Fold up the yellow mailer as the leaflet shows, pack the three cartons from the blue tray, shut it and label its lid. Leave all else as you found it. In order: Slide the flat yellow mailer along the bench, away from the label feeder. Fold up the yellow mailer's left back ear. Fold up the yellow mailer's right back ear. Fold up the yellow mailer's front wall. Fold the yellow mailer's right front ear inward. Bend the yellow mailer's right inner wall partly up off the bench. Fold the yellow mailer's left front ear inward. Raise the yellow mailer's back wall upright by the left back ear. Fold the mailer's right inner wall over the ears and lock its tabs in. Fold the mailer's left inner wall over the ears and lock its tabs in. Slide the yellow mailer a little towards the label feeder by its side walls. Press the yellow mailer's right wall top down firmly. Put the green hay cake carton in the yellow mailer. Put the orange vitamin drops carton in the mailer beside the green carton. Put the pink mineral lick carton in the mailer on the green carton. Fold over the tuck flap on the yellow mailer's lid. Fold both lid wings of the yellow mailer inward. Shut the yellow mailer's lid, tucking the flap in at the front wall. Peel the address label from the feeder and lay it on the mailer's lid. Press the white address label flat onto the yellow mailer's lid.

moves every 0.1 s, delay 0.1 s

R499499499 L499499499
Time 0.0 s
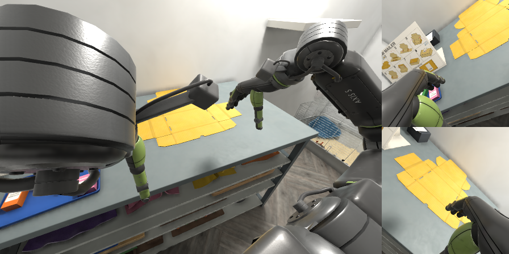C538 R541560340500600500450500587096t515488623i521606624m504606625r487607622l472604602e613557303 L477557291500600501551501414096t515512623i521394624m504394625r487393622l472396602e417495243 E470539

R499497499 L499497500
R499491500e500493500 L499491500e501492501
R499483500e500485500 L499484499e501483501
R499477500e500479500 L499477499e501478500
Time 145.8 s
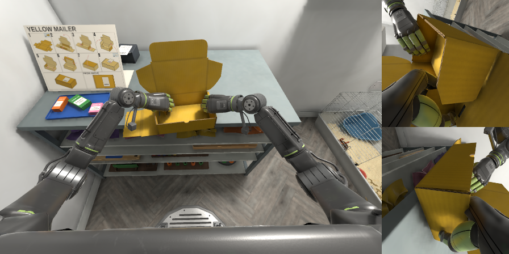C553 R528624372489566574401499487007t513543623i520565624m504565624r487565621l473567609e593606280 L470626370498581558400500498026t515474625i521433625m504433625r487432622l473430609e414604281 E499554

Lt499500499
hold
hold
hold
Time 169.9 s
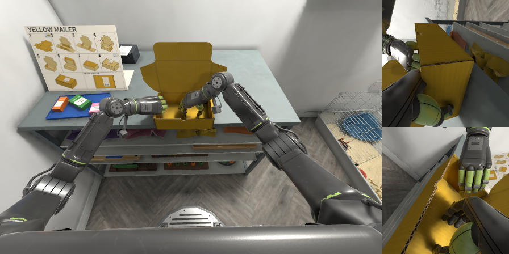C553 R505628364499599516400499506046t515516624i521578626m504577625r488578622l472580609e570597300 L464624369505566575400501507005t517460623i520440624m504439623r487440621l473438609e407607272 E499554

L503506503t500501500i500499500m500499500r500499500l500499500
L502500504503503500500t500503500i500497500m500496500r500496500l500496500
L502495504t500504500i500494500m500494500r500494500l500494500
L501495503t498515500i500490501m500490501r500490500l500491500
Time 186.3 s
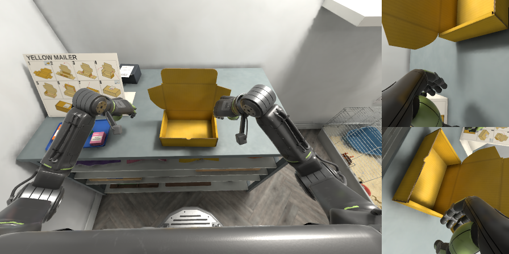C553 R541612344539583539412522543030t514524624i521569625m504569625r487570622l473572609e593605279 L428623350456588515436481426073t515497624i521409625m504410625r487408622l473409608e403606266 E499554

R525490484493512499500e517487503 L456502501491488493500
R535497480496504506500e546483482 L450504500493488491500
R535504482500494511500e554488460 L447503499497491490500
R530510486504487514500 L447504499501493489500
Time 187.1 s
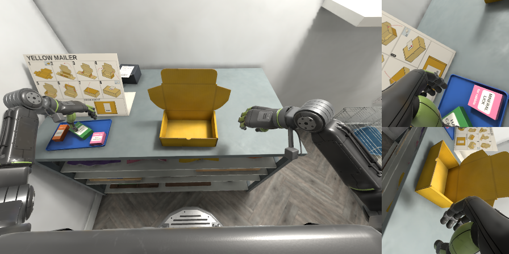C553 R563615332515591539406501534030t514524624i521569625m504569625r487570622l473572609e618597254 L382629350487599497452491413073t515497624i521409625m504410625r487408622l473409608e392598262 E499554

R515507495505492509500 L469504499504498493500
L491501500
L500500500
R500500499
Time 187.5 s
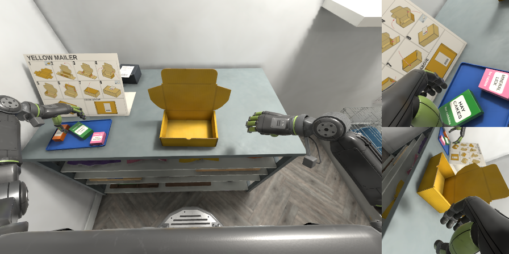C553 R568617331501589545404489524030t514524624i521569625m504569625r487570622l473572609e623594241 L371631351496600502454500411073t515497624i521409625m504410625r487408622l473409608e390595263 E499554

hold
hold
hold
R501500498 L501498499
hold
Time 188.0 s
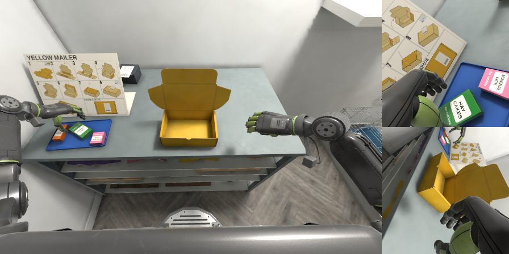C553 R568617331501589545404489524030t514524624i521569625m504569625r487570622l473572609e622594241 L371631351495600502454500411073t515497624i521409625m504410625r487408622l473409608e390595263 E499554

hold
hold
Re496506501
R500499500e487518501
Re479526502
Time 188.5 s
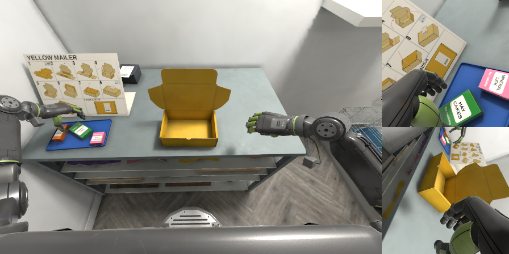C553 R568617331501589545403489524030t514524624i521569625m504569625r487570622l473572609e622595241 L371631351495600502454500411073t515497624i521409625m504410625r487408622l473409608e390595263 E499554

Re476527503
R501499499e475526504
Re473524505
Re476519506
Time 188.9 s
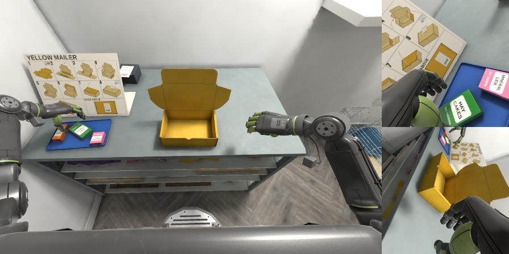C553 R568617331501589545403489524030t514524624i521569625m504569625r487570622l473572609e612607242 L371631351495600502454500411073t515497624i521409625m504410625r487408622l473409608e390595263 E499554

R500499499
hold
hold
hold
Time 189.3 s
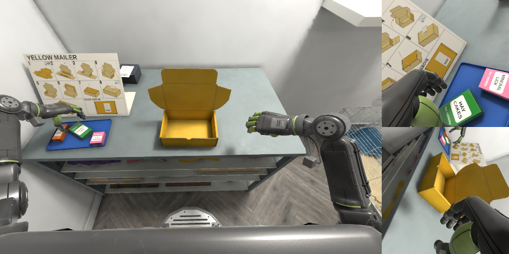C553 R568617331501589545403489524030t514524624i521569625m504569625r487570622l473572609e606612243 L371631351495600502454500411073t515497624i521409625m504410625r487408622l473409608e390595263 E499554

E510501
E536501
E568501
E593501
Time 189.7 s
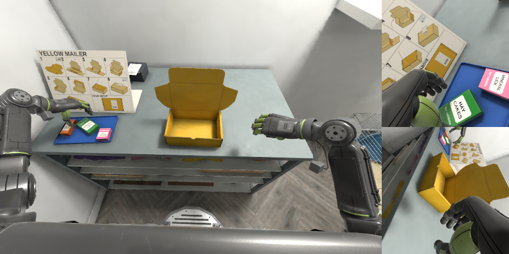C553 R576617325505589545406489532030t514524624i521569625m504569625r487570622l473572609e607612235 L381631361496600503447500415073t515497624i521409625m504410625r487408622l473409608e393595272 E504554

E599501
E583501
E552501
hold
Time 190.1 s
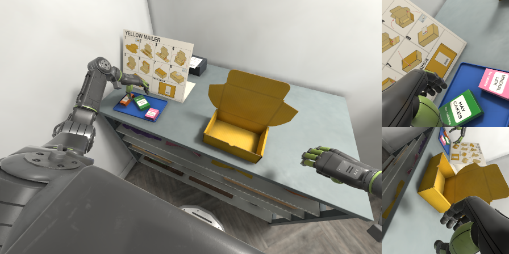C553 R607617290522589539425489565030t514524624i521569625m504569625r487570622l473572609e600611194 L441631398497600504418500442073t515497624i521409625m504410625r487408622l473409608e418595311 E526554

hold
hold
hold
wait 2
L498513501500502500500
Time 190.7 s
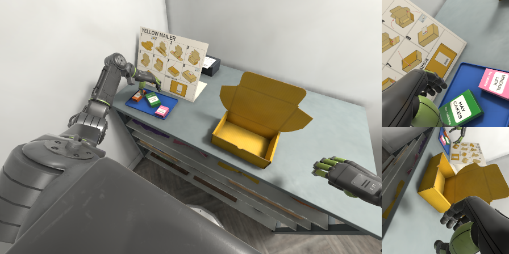C554 R610617284524589538429489569030t514524624i521569625m504569625r487570622l473572609e598611189 L450631401497600504415500447073t515497624i521409625m504410625r487408622l473409608e422595315 E529554

L497528503500504500500
L499531502
L500525500501501500500
L499514498
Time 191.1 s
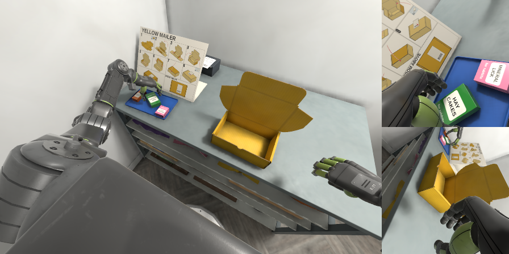C554 R610617284524589538429489569030t514524624i521569625m504569625r487570622l473572609e598611189 L449640402498600504413500450073t515497624i521409625m504410625r487408622l473409608e425596316 E529554

L500503498
hold
hold
hold
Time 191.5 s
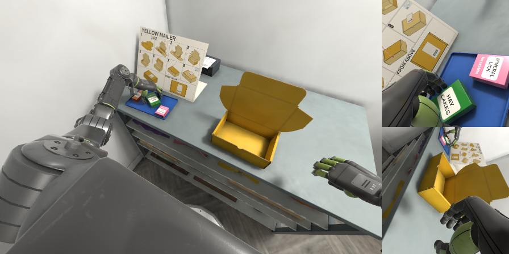C554 R610617284524589538429489569030t514524624i521569625m504569625r487570622l473572609e598611189 L449644402497600505413500450073t515497624i521409625m504410625r487408622l473409608e425597316 E529554

hold
hold
L500498500
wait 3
Lt500494500i500506500m500505500r500504500l500505501
Ll500505501
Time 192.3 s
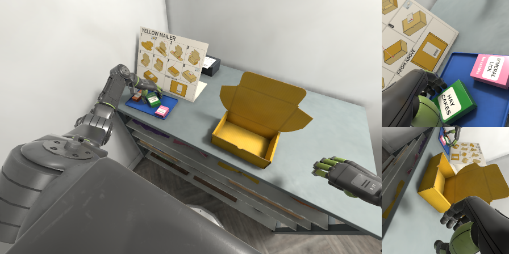C554 R610617284524589538429489569030t514524624i521569625m504569625r487570622l473572609e598611189 L449644402497600505413500450073t515497624i521409625m504410625r487408622l473409608e426597316 E529554

Lt500494500i500506500m500505500
Lt500495500i500506500m500505500r500504500
Lt500495500i500506500m500505500r500504500
Lt500495500i500505500m500505500r500504500l499494498
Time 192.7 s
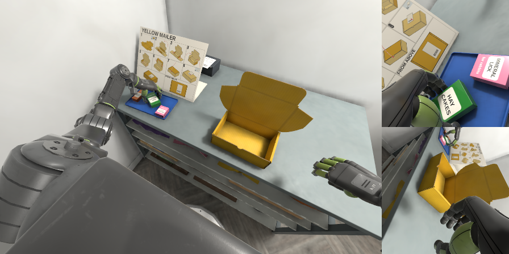C554 R610617284524589538429489569030t514524624i521569625m504569625r487570622l473572609e598611189 L449644402497600505413500450060t515491624i521416625m504415625r487413622l474417611e426597316 E529554

Lt500496500i500505500m500505500r500505500l499492498
Lt500501500i500500501m500505500r500505500
Lt500499500i500501500m499500500r500508500
Lt500494500i500502500m500499500
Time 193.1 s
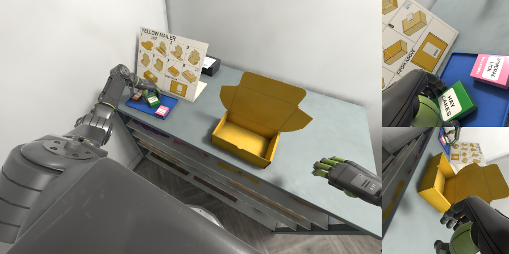C554 R610617284524589538429489569030t514524624i521569625m504569625r487570622l473572609e598611189 L449644402497600505413500450053t515488624i521420625m504421625r487418622l473411609e426597316 E529554

Lt500488499i500505499m500500499
Lt500487499i500506499m500502499r500502499
Lt500489499r500503499
Lt500489499i500507499m500503500
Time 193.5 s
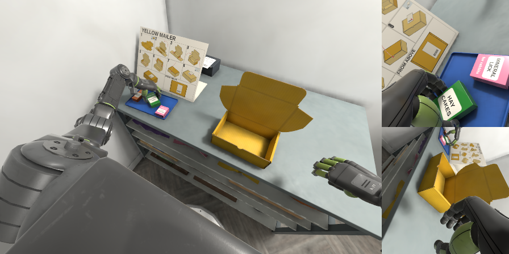C554 R610617284524589538429489569030t514524624i521569625m504569625r487570622l473572609e598611189 L449644402497600505413500450051t516486624i521421625m504420625r487422622l473409609e426597316 E529554

Lt500489499
hold
Li500506500
L501490499
L501474498
